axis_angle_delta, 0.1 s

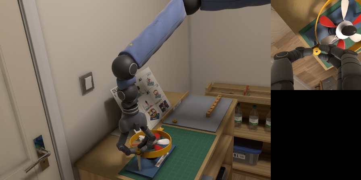R 770 33 108, -3 -4 -100, -69 -72 6, 14, tips 0 -19 158, 15 17 160, -15 18 160. Base. Camera 359 820 705, 42 -84 -35, -91 -41 -10

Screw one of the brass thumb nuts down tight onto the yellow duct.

position: 0.0 0.0 -0.1; rotation: 0.00 0.01 -1.00 24.8; gripper: 0.0; thumb: 0.0 0.6 -0.2; index: 0.0 -0.4 -0.2; middle: 0.0 -0.7 -0.3
base: 0.0 0.0 0.0
